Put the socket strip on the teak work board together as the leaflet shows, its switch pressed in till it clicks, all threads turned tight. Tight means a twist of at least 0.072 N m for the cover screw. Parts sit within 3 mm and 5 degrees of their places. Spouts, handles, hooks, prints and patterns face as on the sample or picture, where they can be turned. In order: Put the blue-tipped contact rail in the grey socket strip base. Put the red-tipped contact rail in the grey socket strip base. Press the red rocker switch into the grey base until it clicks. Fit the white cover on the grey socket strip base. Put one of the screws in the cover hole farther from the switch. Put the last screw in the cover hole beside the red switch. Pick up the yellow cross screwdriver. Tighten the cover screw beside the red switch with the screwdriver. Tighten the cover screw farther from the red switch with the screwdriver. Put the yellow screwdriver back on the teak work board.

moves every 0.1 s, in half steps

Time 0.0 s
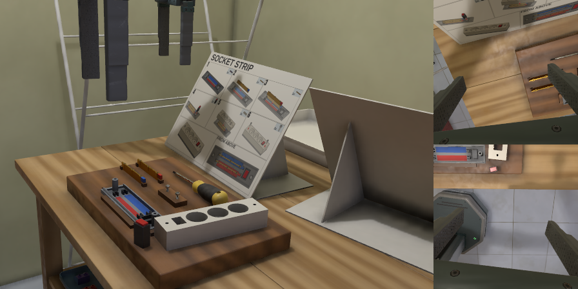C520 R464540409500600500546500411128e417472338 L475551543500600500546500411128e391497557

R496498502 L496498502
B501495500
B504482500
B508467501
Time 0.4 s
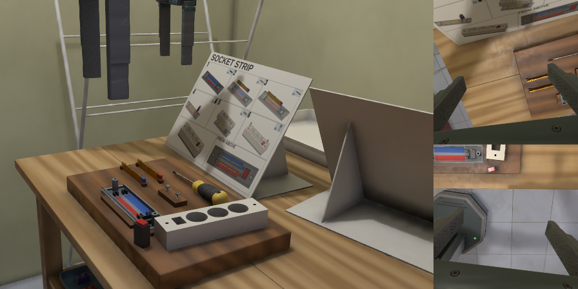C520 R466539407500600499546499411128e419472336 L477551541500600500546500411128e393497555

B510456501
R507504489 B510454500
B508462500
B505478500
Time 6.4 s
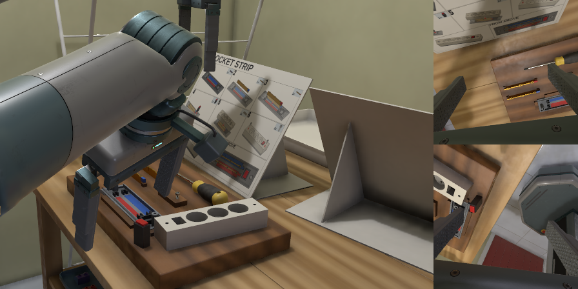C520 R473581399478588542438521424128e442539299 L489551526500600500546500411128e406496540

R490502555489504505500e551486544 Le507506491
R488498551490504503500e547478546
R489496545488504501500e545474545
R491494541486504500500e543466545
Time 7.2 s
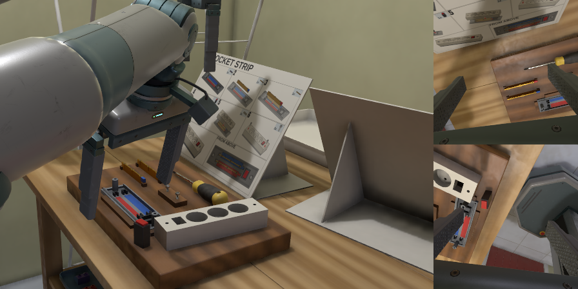C520 R471581413479594528434508426128e457529313 L489551526500600500546500411128e406497540

R498490518485508494500e524454539
R498488514485508494500e520452537
R501488510485508492500e516452534
R501488506485508492500e512450532
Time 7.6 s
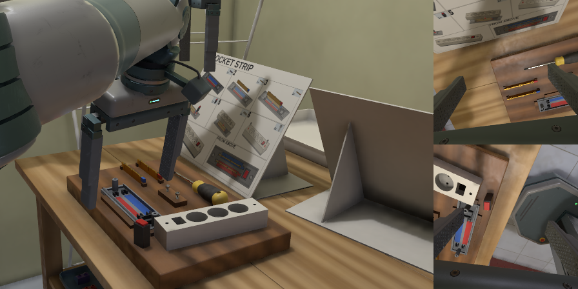C520 R472579415484597520430503428128e460521319 L489551526500600500546500411128e406496540

R504488504485510492500e510450531
R504488500485510492500e507450529
R504486498485510490500e505454527
R504486496487508490500e501454524
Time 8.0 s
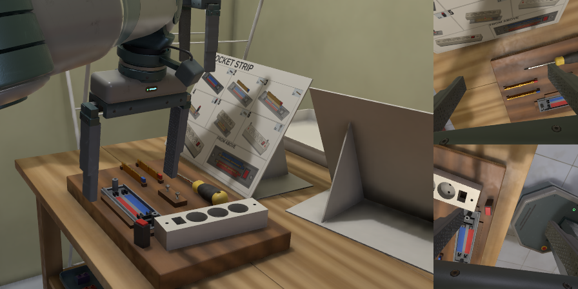C520 R473578415489599513427501432128e461512324 L489551526500600500546500411128e406497540

R505486494489510491500e499456522
R505486494489510493500e498456520
R505486493489508493500e498462518
R505488493491508493500e498468518
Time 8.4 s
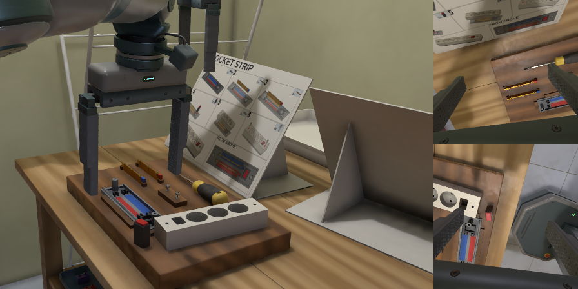C520 R474576414494600507423500436128e460505327 L489551526500600500546500411128e406496540

R505488493493508493500e496472514
R505490493493506493500e497474512
R503490494495506493500e497476512
R501492494494504495500e499480512
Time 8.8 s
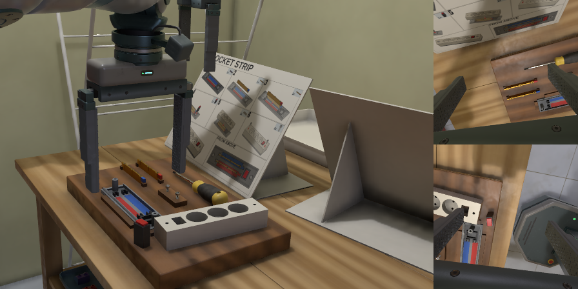C520 R475574413499600502420500440128e459500328 L489551526500600500546500411128e406496540

R500492496496504496500e497484508
R500494496496504498500
hold
hold
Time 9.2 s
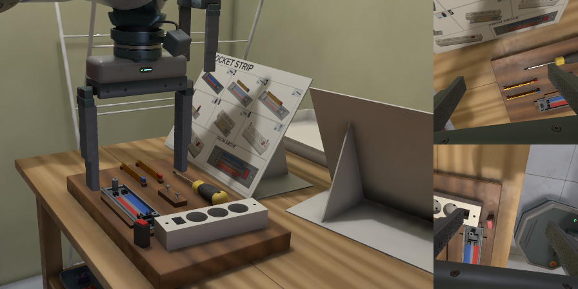C520 R476573412500600500419500442128e459498329 L489551526500600500546500411128e406497540

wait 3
R496496502
R494494501
hold
hold
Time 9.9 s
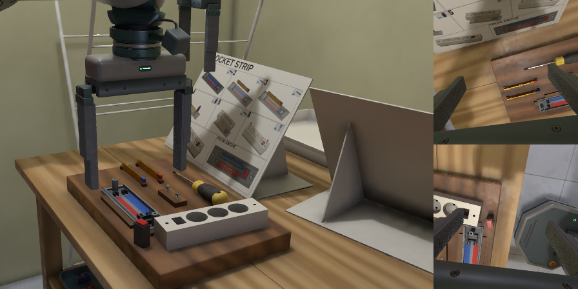C520 R475573412500600500419500442128e459497329 L489551526500600500546500411128e406497540

R496498502
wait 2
R494498515500500500460 L491498507500510500495
R492500533500500500460 L486496515500524500483
R486502567500500500460 L479496526500546500500
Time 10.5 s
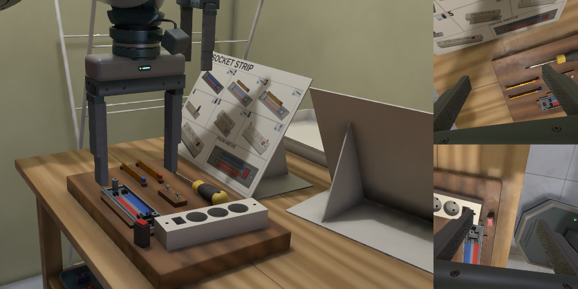C520 R475573414500600500419500441087e459496331 L489551527500600500541501409111e405497541

R481504596500500498460e533464598 L474496535500566500487
R476504620500500498460e536458623 L469496543500578500500
R475504630500500498468e535462635 L467494544498582500488
R475506632e532472639 L465494544498582500500
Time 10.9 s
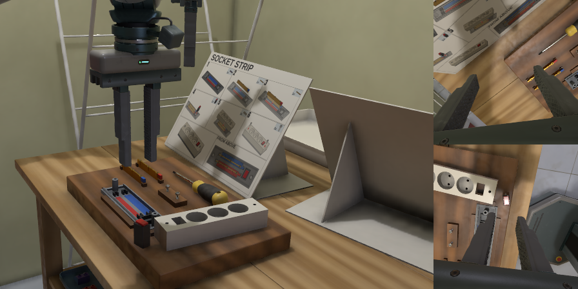C520 R472574433501600500419500442023e465490350 L484550534500600500500500400086e401497547

R475506632e526478640 L465494540500584500487
R475506632e520484639 L467494541500584498500
R475506634e514490641 L467494542500584498488
R473506634e508498640 L467494544500582500500
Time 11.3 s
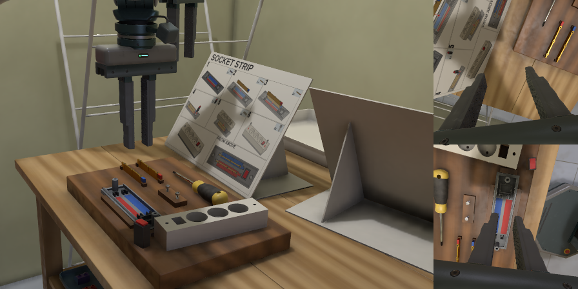C520 R468576456501600499419500442024e469486374 L479550541501600500451500413061e396498555

R473506634e502504637 L467494541500578500495
R475508634e496508636 L474494531500564500500
R475512628e493516632 L479494522502548500500
R476534618e494528624 L489496511502528500500
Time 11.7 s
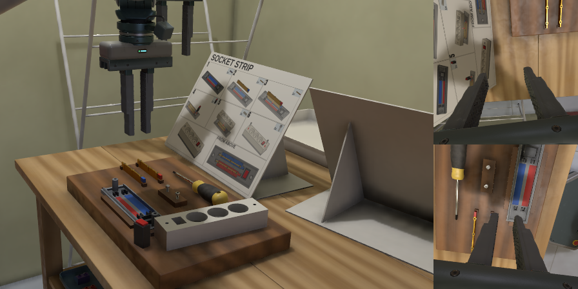C520 R464577479501600499419500442024e468486398 L474549547500600500420500439056e391499560

R480560600e497544610 L494498503
R488588567e507556583
R494602536e512558556
R499588510
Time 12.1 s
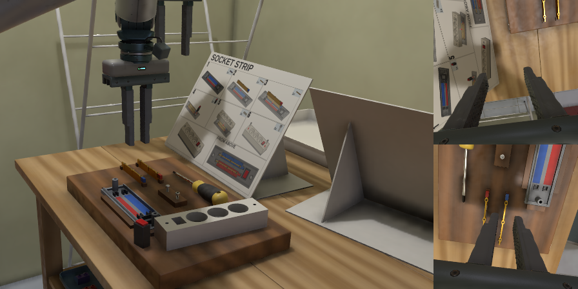C520 R461591494501600499419500442024e468493414 L474549548500600500417500444056e391500561

R498564500
R498532498
hold
hold
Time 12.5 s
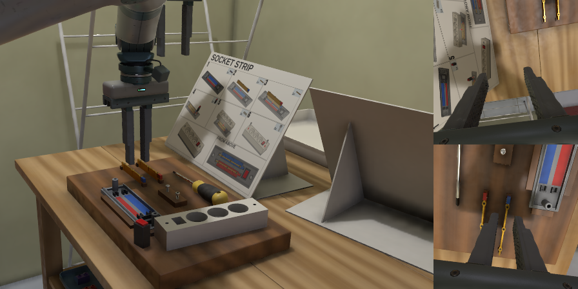C520 R461599494501600500419501442024e469498416 L474549548500600500417500444056e391500561

hold
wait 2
R500498496 L498496498
R501498494 L496496496
hold
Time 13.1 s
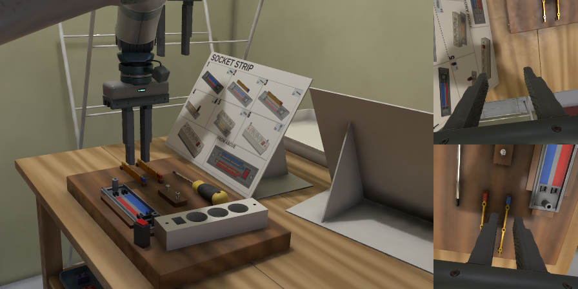C520 R461599494501600500419501442024e470498416 L474549548500600500417500444056e391500561

R500498496
hold
hold
R498506500
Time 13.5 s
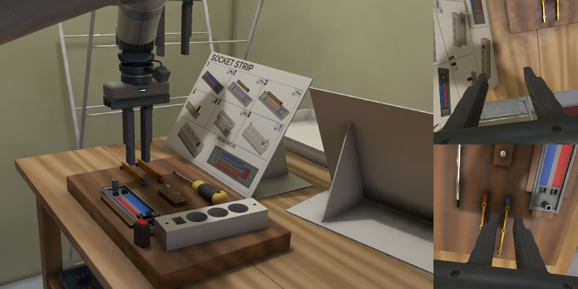C520 R461599493501600500419501442024e470498415 L474549548500600500417500444056e391499561

R496514502
R493530505
R493540507500502502500
R493540505
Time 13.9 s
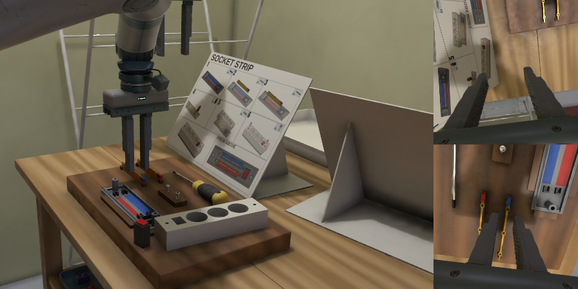C520 R461605495500600500418500442024e470500417 L474549548500600500417500444056e391499561

R496530502
R498516500
hold
R498500498
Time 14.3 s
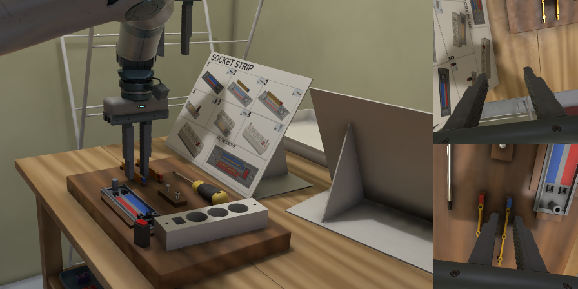C520 R460608495500600500418500442024e471503419 L474549548500600500417500444056e391499561

hold
R498498498500500500476
hold
hold
hold
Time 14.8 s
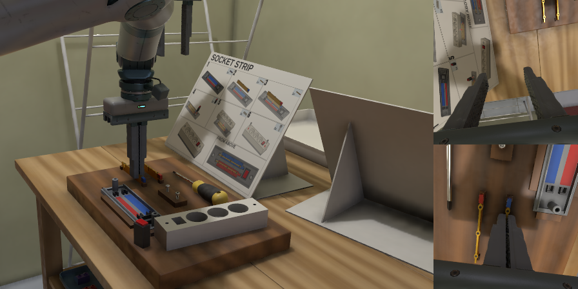C520 R460608495500600500418500442002e471503419 L474549548500600500417500444056e391499561

R498492498
R498480498
R499462494
R501440488
